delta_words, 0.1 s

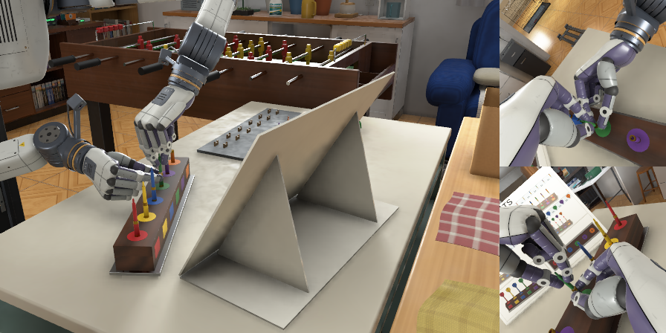R -181 374 824, 94 28 18, 18 0 -98, 0, tips 15 37 124, 16 54 125, 6 45 65, -10 42 57, -22 41 52. L -170 340 826, 3 100 0, 74 -2 67, 0, tips 15 -40 125, 17 -55 125, 7 -45 63, -10 -42 56, -22 -42 51. Base. Camera 448, 0 40 92, 100 0 0

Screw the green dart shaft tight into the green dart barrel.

R right 1 open 1t501506498i500494498m500499500r500499500l501499501 L left 1 near 1 tipaway 1 cw 26t502489496i501510497m500501501r500500501l500500500
